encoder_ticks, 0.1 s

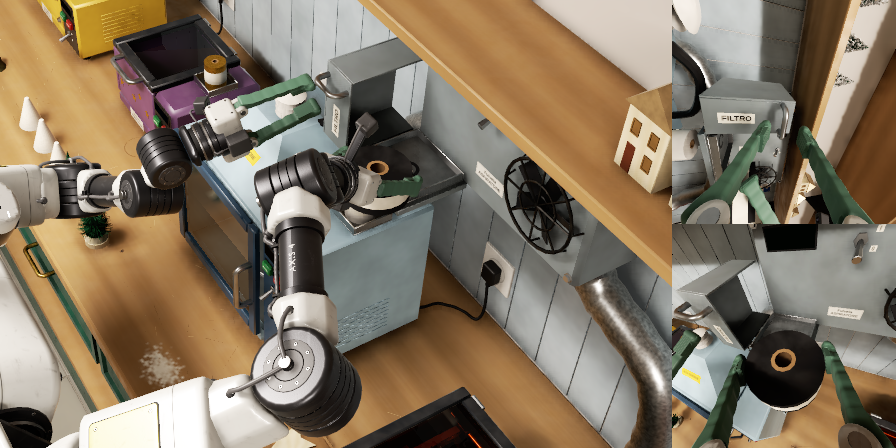R joints 143 25 -94 92 -55 -11 -47, 737 -46 514, 75 40 -53, 47 -88 0, 113. L joints 79 20 -52 119 44 -60 -84, 706 120 560, 96 -15 24, -24 -3 97, 42. Torso joints 501. Camera -34 -1066 1650, 40 59 -70, 85 -53 4
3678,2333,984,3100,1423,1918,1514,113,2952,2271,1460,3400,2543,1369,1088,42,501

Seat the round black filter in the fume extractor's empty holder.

3658,2282,976,2999,1449,1934,1466,104,2945,2266,1434,3443,2646,1356,993,42,502
